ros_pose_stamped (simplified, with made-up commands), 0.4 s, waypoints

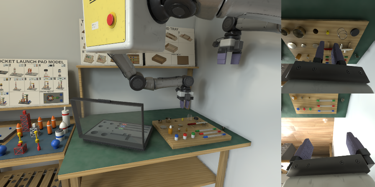R 450 -270 429, 0 0 -100, 95 -32 0, 94. L 502 -30 131, 0 0 -100, 77 -63 0, 23. Base. Camera -369 -477 422, 69 69 -22, 71 -70 2
right_pose: {position: {x: 0.4498, y: -0.2698, z: 0.4286}, orientation: {x: 0.814, y: 0.581, z: 0.000, w: 0.001}}
right_gripper: {position: 0.0940}
left_pose: {position: {x: 0.5021, y: -0.0298, z: 0.1312}, orientation: {x: -0.904, y: -0.428, z: -0.002, w: 0.001}}
left_gripper: {position: 0.0232}
base: {forward: 0.0000, left: 0.0000, turn_left: 0.000}

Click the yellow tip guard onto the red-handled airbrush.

right_pose: {position: {x: 0.4497, y: -0.2696, z: 0.4286}, orientation: {x: 0.814, y: 0.581, z: 0.000, w: 0.001}}
left_pose: {position: {x: 0.5023, y: -0.0267, z: 0.0429}, orientation: {x: -0.904, y: -0.427, z: -0.002, w: 0.001}}
